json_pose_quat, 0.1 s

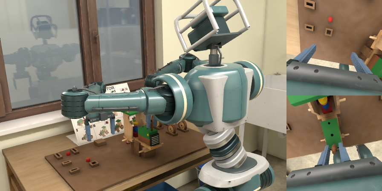R 291 114 180, 14 -1 -99, 0 -100 1, 27. L 377 330 164, 0 0 -100, 0 -100 0, 106. Base. Camera -710 852 640, 79 -55 -25, -58 -81 -4
{"right": {"position": [0.291, 0.114, 0.180], "rotation": [0.005, 0.997, 0.002, 0.071], "gripper": 0.027}, "left": {"position": [0.377, 0.330, 0.164], "rotation": [0.002, 1.000, 0.002, 0.001], "gripper": 0.106}, "base": [0.000, 0.000, 0.000]}

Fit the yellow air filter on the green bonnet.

{"right": {"position": [0.291, 0.113, 0.202]}}
